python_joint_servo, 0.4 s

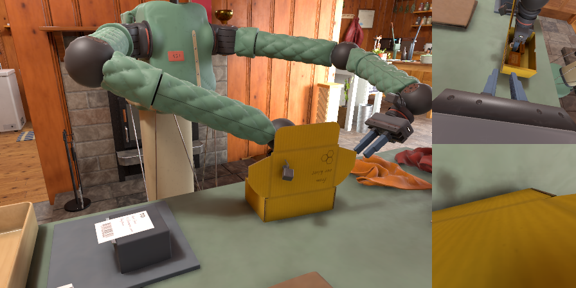R joints 87 25 -111 91 -94 68 -99, 797 -24 21, 0 0 -100, -24 -97 0, 48. L joints 81 43 -92 76 136 -68 -86, 895 195 170, -16 -75 -64, -97 23 -3, 26. Torso joints 677. Base. Camera 1364 -546 470, -82 47 -33, 50 87 -1
right.servo_j([1.520, 0.431, -1.937, 1.588, -1.636, 1.183, -1.720])
right.gripper.move(0.048)
left.servo_j([1.417, 0.756, -1.609, 1.326, 2.376, -1.179, -1.508])
left.gripper.move(0.026)
torso.move(0.677)
base.move(0.000, 0.000, 0.000)

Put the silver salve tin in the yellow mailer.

right.servo_j([1.517, 0.430, -1.937, 1.584, -1.638, 1.182, -1.721])
right.gripper.move(0.063)
